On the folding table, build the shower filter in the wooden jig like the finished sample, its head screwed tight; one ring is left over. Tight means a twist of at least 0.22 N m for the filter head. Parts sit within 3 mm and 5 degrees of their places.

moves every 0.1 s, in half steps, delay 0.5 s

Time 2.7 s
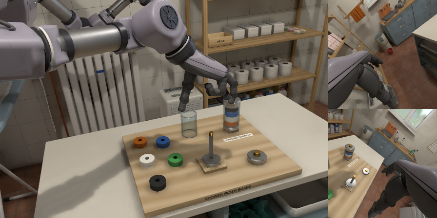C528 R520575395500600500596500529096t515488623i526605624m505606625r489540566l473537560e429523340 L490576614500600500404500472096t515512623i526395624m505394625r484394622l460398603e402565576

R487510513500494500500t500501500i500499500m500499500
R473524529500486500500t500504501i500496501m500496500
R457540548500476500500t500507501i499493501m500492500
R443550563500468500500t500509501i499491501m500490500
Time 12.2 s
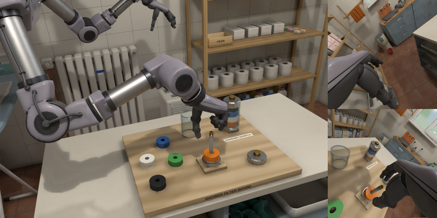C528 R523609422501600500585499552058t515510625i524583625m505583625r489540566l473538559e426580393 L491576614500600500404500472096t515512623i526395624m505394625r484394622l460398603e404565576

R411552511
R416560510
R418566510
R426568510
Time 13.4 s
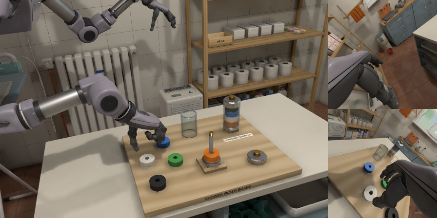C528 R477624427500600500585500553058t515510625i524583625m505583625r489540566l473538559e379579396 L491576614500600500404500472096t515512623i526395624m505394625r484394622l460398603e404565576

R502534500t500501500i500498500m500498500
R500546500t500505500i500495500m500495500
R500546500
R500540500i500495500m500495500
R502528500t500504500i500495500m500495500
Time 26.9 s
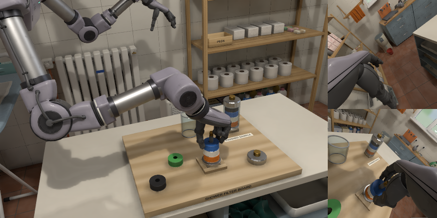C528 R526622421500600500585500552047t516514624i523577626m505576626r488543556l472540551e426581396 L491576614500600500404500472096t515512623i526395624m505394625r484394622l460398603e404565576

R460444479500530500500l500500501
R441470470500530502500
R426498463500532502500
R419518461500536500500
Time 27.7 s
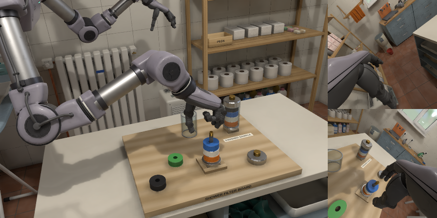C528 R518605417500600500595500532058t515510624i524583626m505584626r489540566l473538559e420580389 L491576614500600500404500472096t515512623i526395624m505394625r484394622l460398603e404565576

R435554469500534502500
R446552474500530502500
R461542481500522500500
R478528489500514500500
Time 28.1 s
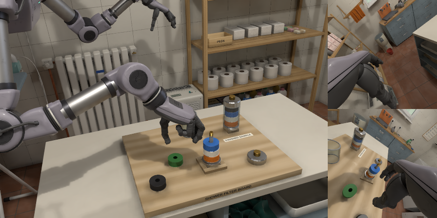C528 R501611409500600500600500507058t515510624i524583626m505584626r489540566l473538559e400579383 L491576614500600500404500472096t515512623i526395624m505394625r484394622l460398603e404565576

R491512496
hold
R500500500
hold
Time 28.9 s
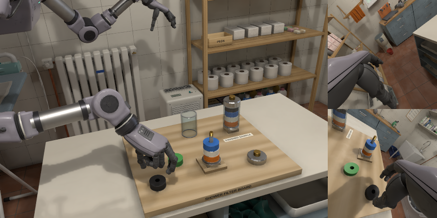C528 R485626401500600500597500477058t515510624i524583626m505584626r489540566l473538559e382577386 L491576614500600500404500472096t515512623i526395624m505394625r484394622l460398603e404565576

R500544500t500505500m500495500
R500534500t500505500i500495500m500494500
R500522500t500504500i499495500m500494500
Rt500504500i499495500m500494500
Rt500498500i499494500m500494500
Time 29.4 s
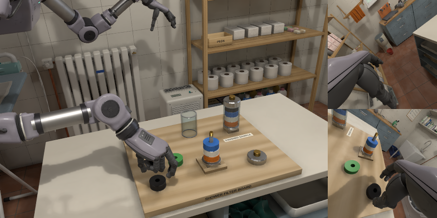C528 R485630401500600500597500477058t515510624i524583626m505583626r489540566l473538559e382577388 L491576614500600500404500472096t515512623i526395624m505394625r484394622l460398603e404565576

Ri499493499m500499499
R500500500t500504499i500497499m500498499
Rt501514498i500497499m500497498r500500498l500500498
Rt501521497i500495499m500493498r500500497
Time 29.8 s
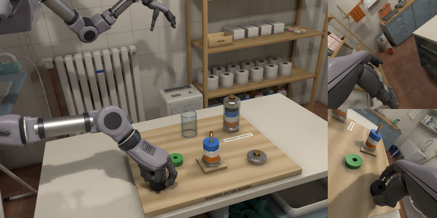C528 R485638401500600500597500477046t515516624i523577626m505576626r489540566l473538559e382578390 L491576614500600500404500472096t515512623i526395624m505394625r484394622l460398603e404565576

R504494501500498500500i499493499m500492498l500500497
R507480504500494500500t501518497i499491498m500490497r500500497
R521464509500488500500i499490498r500500497l500500498
R537448519500478500500l500500498
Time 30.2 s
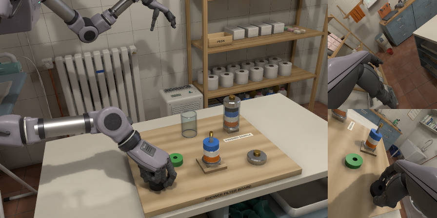C528 R485638401500600500597500477044t515513624i523572625m505572625r489540566l473538559e382578391 L491576614500600500404500472096t515512623i526395624m505394625r484394622l460398603e404565576

R552438524500470500500r500500497l500500498
R557436527500466500500
R561436530500466500500r500501497l500501498
R566434533500464500500
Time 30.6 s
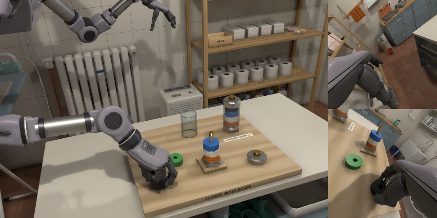C528 R485637401500600500597500478041t515518624i523574626m505573625r489540563l473538557e382578390 L491576614500600500404500472096t515512623i526395624m505394625r484394622l460398603e404565576

R568436534500464500500
R567440531500466500500r500501498l500501498
R568444534502466500500
R570448534502466500500
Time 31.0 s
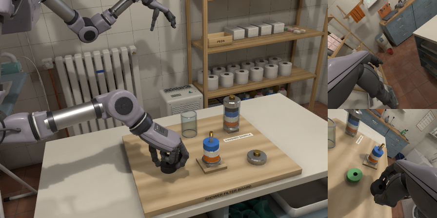C528 R493626405500600500600500494040t515518624i523574625m505572625r489540560l473538554e392579386 L491576614500600500404500472096t515512623i526395624m505394625r484394622l460398603e404565576

R570460534500468500500
R561478530500472500500
R546498525500478500500
R526516512500484500500
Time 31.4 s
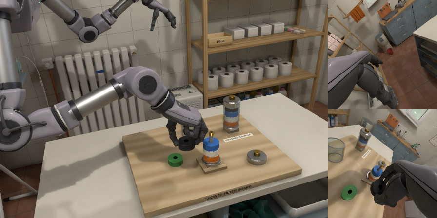C528 R509612413500600499597500523040t515518624i523574625m505572625r488541557l473539552e409579385 L491576614500600500404500472096t515512623i526395624m505394625r484394622l460398603e404565576

R509524506502490498500
hold
R502504500
hold
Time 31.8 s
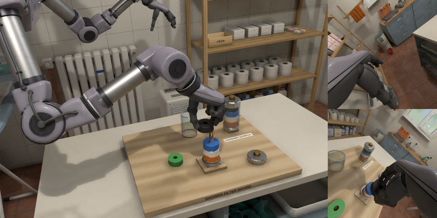C528 R523603420500600500589501545040t515518624i523574625m505572625r488542556l472539551e427579390 L491576614500600500404500472096t515512623i526395624m505394625r484394622l460398603e404565576

R500500500
R498502498
R497504497
R497506497
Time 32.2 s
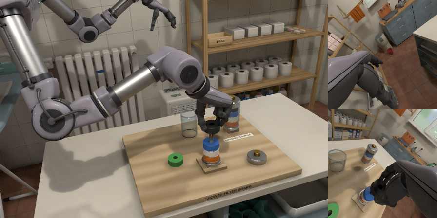C528 R526607422500600500585500553040t515518624i523574625m505572625r488542556l472539551e430579392 L491576614500600500404500472096t515512623i526395624m505394625r484394622l460398603e404565576

R498508498498500500500
R500510498
R500510500
R500508500
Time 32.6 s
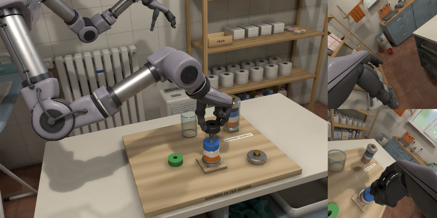C528 R526607422500600501585500552040t515518624i523574625m505572625r488542556l472539551e430579392 L491576614500600500404500472096t515512623i526395624m505394625r484394622l460398603e404565576

hold
hold
hold
R498516500
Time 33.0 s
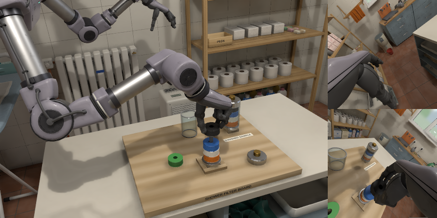C528 R526608421500600500585500552040t515518624i523574625m505572625r488542556l472539551e429579392 L491576614500600500404500472096t515512623i526395624m505394625r484394622l460398603e404565576

R500532500
R498536502
R500526502t501513498i500493499m500493498r500501500l500501500
R500516500t500504500i500498500m500497500
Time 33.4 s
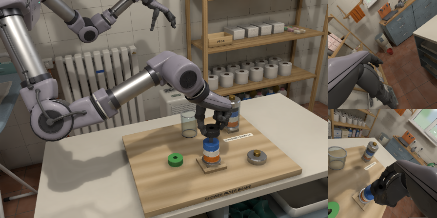C528 R526609421500600500585500552040t515518624i523574625m505572625r488542556l472539551e429579393 L491576614500600500404500472096t515512623i526395624m505394625r484394622l460398603e404565576

Rt500499500i500501500m500501500r500499500l500499500
Rr500499500l500499500
R500502500i500501500m500501500
Rt500499500i500501500m500501500
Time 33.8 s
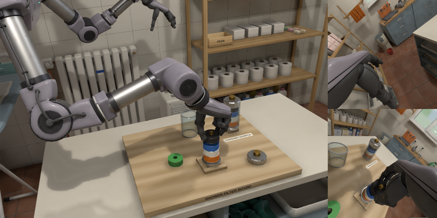C528 R526615421500600500585500552040t515518624i523574625m505572625r488542556l472539551e428580394 L491576614500600500404500472096t515512623i526395624m505394625r484394622l460398603e404565576

R500500500t500497500i500503500m500503500
Rt500493500i501507500m500508500r500499503l500499502
Ri501507500m500508500r500499505l500499505
Rt500497500m500506500r500498506l500499506
R500496500t500501500i500501500m500501500r500499506l500499505
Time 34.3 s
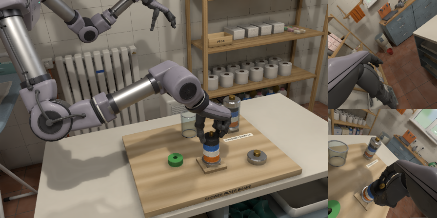C528 R526617421500600500585500552044t515516624i523575625m505574625r488542556l472539551e427580395 L491576614500600500404500472096t515512623i526395624m505394625r484394622l460398603e404565576

R500484500t500499500i500503500m500503500r500500505l500500504
R500472502t500495500i501506500m500506500
R497472512500496500500t500495500r500500502
R491478529500490500500i500503500
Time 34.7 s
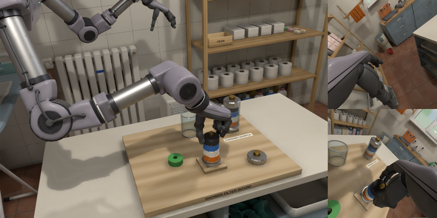C528 R526617421500600500585500552055t515510624i524581626m505581625r488541558l473538553e427580395 L491576614500600500404500472096t515512623i526395624m505394625r484394622l460398603e404565576

R483484556502480502500
R479488575500474502500
R474494590500472500500
R472496596500470500500
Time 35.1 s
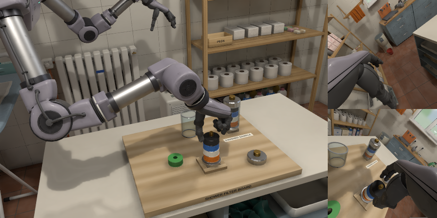C528 R526614421500600500585500552061t515509624i524585626m505585625r489540565l473538559e428580394 L491576614500600500404500472096t515512623i526395624m505394625r484394622l460398603e404565576

R470500596500468500500
R472502598502468500500
R471506594502470502500
R475506583500472502500
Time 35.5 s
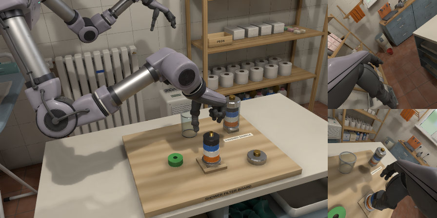C528 R523610429500600500580500561068t515505624i524588626m505588625r489540566l473538559e428582402 L491576614500600500404500472096t515512623i526395624m505394625r484394622l460398603e404565576

R482508564500478500500
R486512542500486500500
R493508521
R499502506500498500500
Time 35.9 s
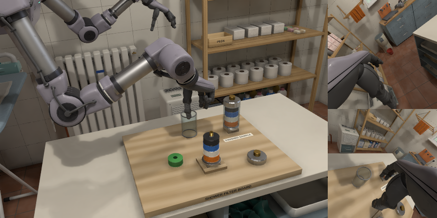C528 R517610452500600500562500578068t515505624i524588626m505588625r489540566l473538559e427584421 L491576614500600500404500472096t515512623i526395624m505394625r484394622l460398603e404565576

hold
R500500498
R500504500
R502518500
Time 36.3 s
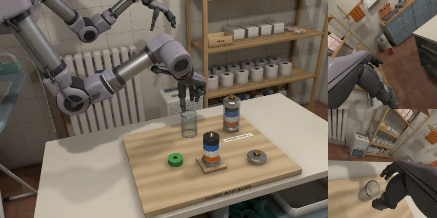C528 R513611465500600500549500587068t515505624i524588626m505588625r489540566l473538559e426583435 L491576614500600500404500472096t515512623i526395624m505394625r484394622l460398603e404565576

R500532498t500503500i500499500m500498500
R500542498t500506500i500496500m500495500
R500544500
R500536500t500505500i500496500m500495500
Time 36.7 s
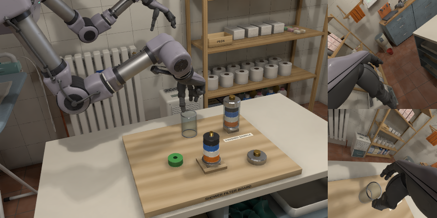C528 R512612467500600500548500588068t515505624i524588626m505588625r489540566l473538559e426583435 L491576614500600500404500472096t515512623i526395624m505394625r484394622l460398603e404565576

R500522500t500504500i500495500m500495500
R500512500t500504500m500495500
Rt500504500i500495500m500495500
Rt501500500i500499500m500499500
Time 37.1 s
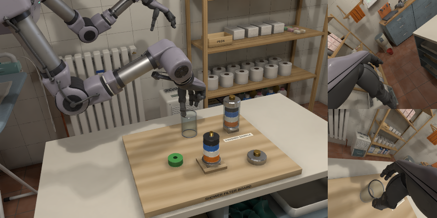C528 R512618467500600499548501588064t515508624i524587626m505587625r489540566l473538559e425583434 L491576614500600500404500472096t515512623i526395624m505394625r484394622l460398603e404565576

Rt501507499i500497499m500497499r500500499l500500499
Rt501514498i500494499m500495498r500500497l500500497
Rt501519497i499492499m500493498
R500496498t500517498m500492499r500500497
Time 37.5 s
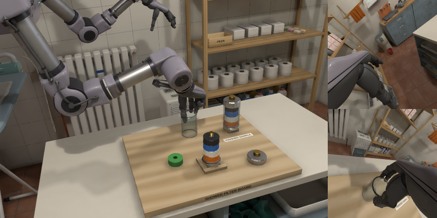C528 R512623467500600500548500588054t515512624i524582626m505581625r489540566l473538559e425584434 L491576614500600500404500472096t515512623i526395624m505394625r484394622l460398603e404565576

R502482492502504500500t501518498i499490500m500491499r500500497l500500498
R506466483500508500500i499490499l500500498
R513448462500514500500m500490498r500500497l500500498
R519434443500520500500r500501497l500501498
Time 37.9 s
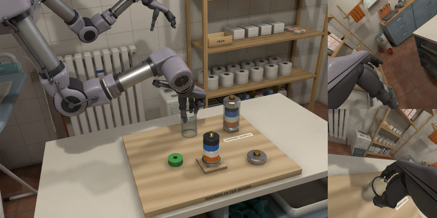C528 R512623467500600500548500588052t515513624i524581625m505579625r489540565l473538558e425584434 L491576614500600500404500472096t515512623i526395624m505394625r484394622l460398603e404565576

R522430429500524500500
R521428425500526500500m500491498r500501498l500501498
R521430423500526500500
R524432421500526500500r500501498l500501498
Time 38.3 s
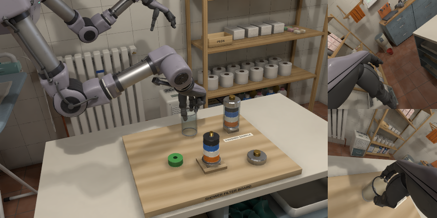C528 R513621466500600500549500587051t514514624i524581625m505579625r489540561l473538556e425584433 L491576614500600500404500472096t515512623i526395624m505394625r484394622l460398603e404565576

R524436419500526500500
R525440415500526500500
R525452417500522500500
R523468423500520500500
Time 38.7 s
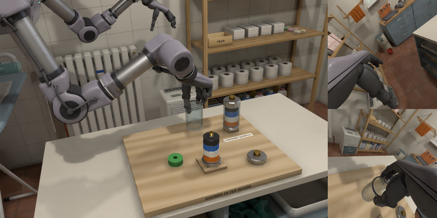C528 R517605451500600500564500577051t514514624i523580625m505579625r488541558l473539553e429584421 L491576614500600500404500472096t515512623i526395624m505394625r484394622l460398603e404565576

R517498444500518500500
R510524465500514500500
R503540484
R501540494
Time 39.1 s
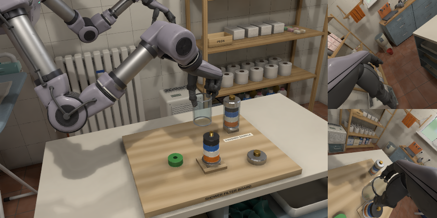C528 R521593437500600500576500565051t514514624i523580625m505579625r488542556l472540551e434580401 L491576614500600500404500472096t515512623i526395624m505394625r484394622l460398603e404565576

R500524500
R500508502
hold
hold
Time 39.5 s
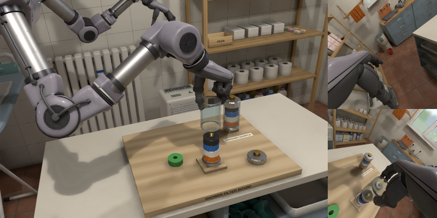C528 R526590422500600500585500553051t514514624i523580625m505579625r488542556l472540551e435575387 L491576614500600500404500472096t515512623i526395624m505394625r484394622l460398603e404565576

hold
R500502500498500502500
R500506500
R500508500
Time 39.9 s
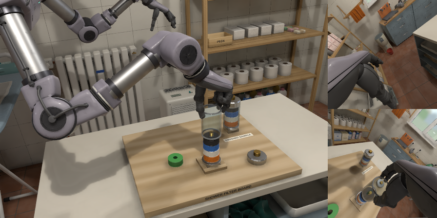C528 R526595421500600500585500552051t514514624i523580625m505579625r488542556l472540551e433576388 L491576614500600500404500472096t515512623i526395624m505394625r484394622l460398603e404565576

R500508498
R500510500
R500510500
hold
hold
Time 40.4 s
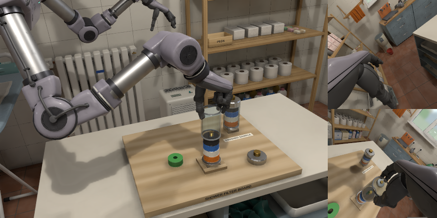C528 R526596421499600499585501552051t514514624i523580625m505579625r488542556l472540551e433576389 L491576614500600500404500472096t515512623i526395624m505394625r484394622l460398603e404565576

R500502500
R500514500
R500528500
R500538500
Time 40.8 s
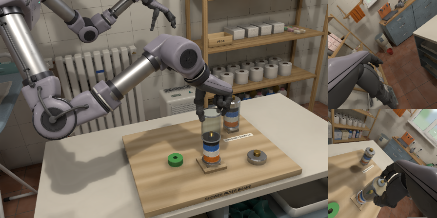C528 R526598421499600499585501552051t514514624i523580625m505579625r488542556l472540551e432577389 L491576614500600500404500472096t515512623i526395624m505394625r484394622l460398603e404565576

R500540500
R500542500
R500542500
R500542500
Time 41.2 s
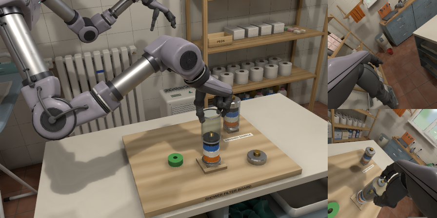C528 R526599421500600499585501552051t514514624i523580625m505579625r488542556l472540551e432577390 L491576614500600500404500472096t515512623i526395624m505394625r484394622l460398603e404565576

R500540500
R500532500
R500522500
R500510500
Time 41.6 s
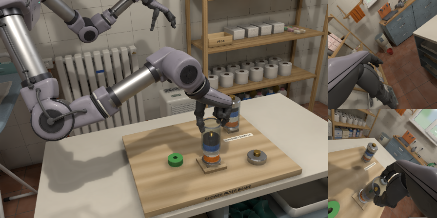C528 R526607421499600499585501553051t514514624i523580625m505579625r488542556l472540551e429579392 L491576614500600500404500472096t515512623i526395624m505394625r484394622l460398603e404565576

hold
hold
R500500500t502514498i500493499m500493498r500501500
R500502500t501505500i500498500m500498500
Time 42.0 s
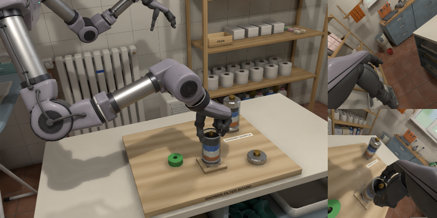C528 R526616421499600499585501552051t514514624i523580625m505579625r488542556l472540551e428580394 L491576614500600500404500472096t515512623i526395624m505394625r484394622l460398603e404565576

Rt500499500i500501500m500501500r500499500
Rr500499500
Rt500499500i500501500m500501500
Ri500501500m500501500
Rt500497500i500503500m500503500
Rt500494500i501506500m500507500r500499503l500499502
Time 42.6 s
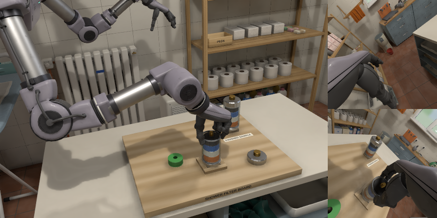C528 R526618421500600499585501552051t515513624i524580625m505579625r488543556l472540551e427580395 L491576614500600500404500472096t515512623i526395624m505394625r484394622l460398603e404565576

R500486500t500494500i501506500m500507500r500499505l500499504
R500466500r500498506l500499504
R508450500500504500500r500499506l500499505
R520446502500508500500r500500505l500499504
R546460504500514500500l500499504
R576486507500518500500
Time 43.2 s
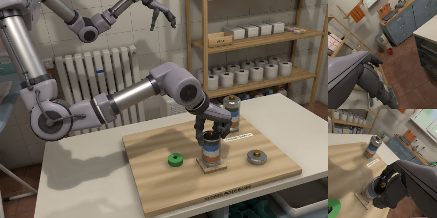C528 R526618421499600499585501552059t515509624i524584625m505583625r488541556l472540551e427580395 L491576614500600500404500472096t515512623i526395624m505394625r484394622l460398603e404565576

R596516509500522500500r500500501
R604536511500524500500
R600554510500526498500
R592566508500526498500
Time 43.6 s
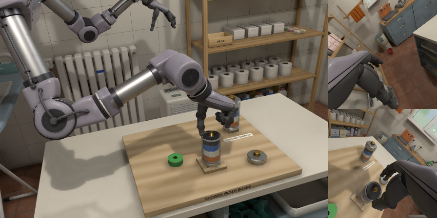C528 R529608421500600499587501549068t515505624i524588625m505588625r489540564l473538558e430579394 L491576614500600500404500472096t515512623i526395624m505394625r484394622l460398603e404565576

R566566507498520498500
R540556503498516498500
R518540502498510498500
hold
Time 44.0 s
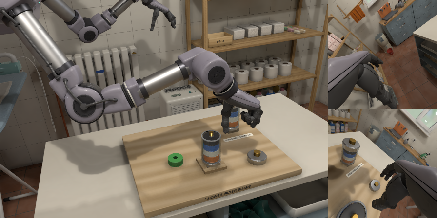C528 R549612423499600500594501534068t515505624i524588625m505588625r489540566l473538560e445576406 L491576614500600500404500471096t515512623i526395624m505394625r484394622l460398603e404565576

hold
hold
hold
hold
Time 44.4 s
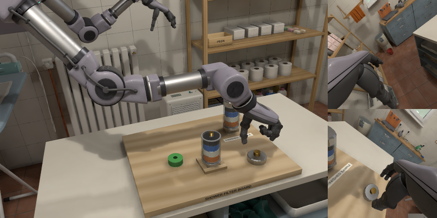C528 R561624424499600500598501521068t515505624i524588625m505588625r489540566l473538560e457570416 L491576614500600500404500472096t515512623i526395624m505394625r484394622l460398603e404565576

R500520498
R502538498t500502500i500498500m500498500
R500550498t500505500i499494500m500495500
R502548500
R500540500t500505500i499495500m500495500
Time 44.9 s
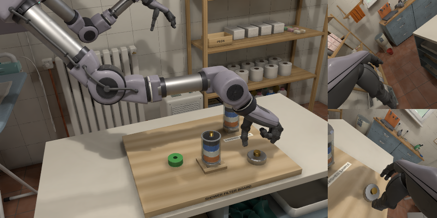C528 R561625424500600500598500520068t515505624i524588625m505588625r489540566l473538560e457569418 L491576614500600500404500472096t515512623i526395624m505394625r484394622l460398603e404565576

R500530502t500504500i500495500m500495500
R500516500t500504500i500495500m500495500
Rt500504500i500495500m500495500
Rt500499500i500501500m500495500
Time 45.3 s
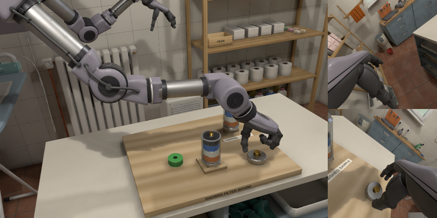C528 R561632424500600500598500520065t515506624i524586625m505586625r489540566l473538560e459568419 L491576614500600500404500472096t515512623i526395624m505394625r484394622l460398603e404565576

Rt501507500i500497500m500497499l500500499
Rt501516498i500494499m500494498r500500497l500500497
Rt502523497i499490499m500492498
R500498500m500491498r500500497
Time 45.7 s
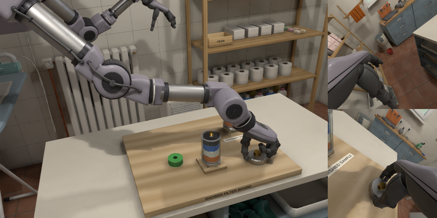C528 R561638424500600500598500520055t515511624i524581625m505581625r489540566l473538560e461566420 L491576614500600500404500472096t515512623i526395624m505394625r484394622l460398603e404565576

R500482500500498500500t501521497i499488499m500489498r500500497l500500498
R498464500500496500500r500500497l500500498
R488438499500490500500l500500498
R476422499500486500500r500501497l500500498
R462414498500482500500
